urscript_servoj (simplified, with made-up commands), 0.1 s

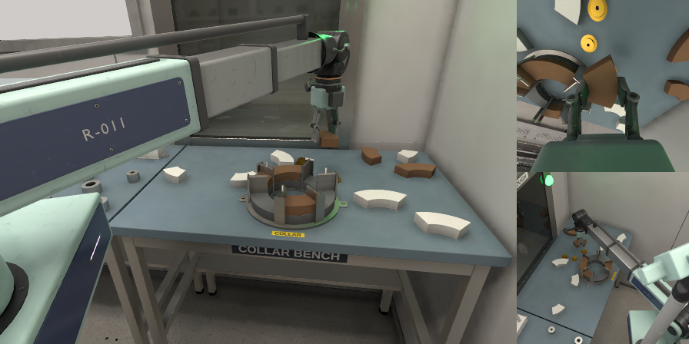R joints -39 93 157 157 0 -93 -61, 654 483 888, 0 0 -100, 98 17 0, 45. Torso joints 585. Base. Camera 311 -239 1174, 18 88 -45, 97 -22 -4
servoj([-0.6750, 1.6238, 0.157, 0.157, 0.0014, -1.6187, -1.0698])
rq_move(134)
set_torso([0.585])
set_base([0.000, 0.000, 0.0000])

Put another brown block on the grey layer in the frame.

servoj([-0.6434, 1.6290, 0.123, 0.122, -0.0090, -1.6293, -1.2242])
rq_move(168)
set_base([0.000, 0.000, -0.0001])
